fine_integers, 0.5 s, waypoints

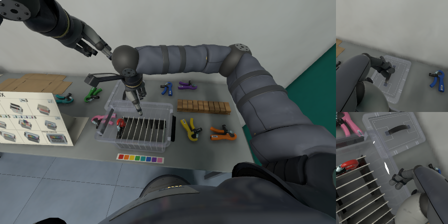R 443 37 247, -31 -8 -95, 93 18 -32, 75, tips 15 2 124, 24 92 126, 6 92 125, -9 40 66, -21 39 60. L 519 77 439, 17 -49 -85, -92 -38 3, 75, tips 15 -2 124, 24 -92 125, 6 -92 126, -10 -40 66, -22 -39 59. Base. Camera 121 -17 620, 57 -14 -81, -24 -97 0
44267,3656,24730,-18542,-22584,3940,7500,1489,159,12441,2355,9151,12569,643,9167,12548,-945,4021,6618,-2101,3946,5988,51903,7736,43896,22860,-15167,6144,7453,1486,-240,12427,2353,-9171,12536,636,-9215,12564,-973,-4022,6591,-2152,-3893,5946,0,0,0

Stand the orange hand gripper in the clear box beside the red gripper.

42005,-6442,26002,-10882,-26848,3869,7502,1495,119,12435,2380,9194,12561,648,9213,12545,-956,3991,6566,-2089,3956,5967,49971,6533,42342,23144,-15218,7878,7479,1499,-258,12425,2347,-9126,12531,632,-9232,12565,-975,-4028,6604,-2132,-3889,5946,3,0,-4
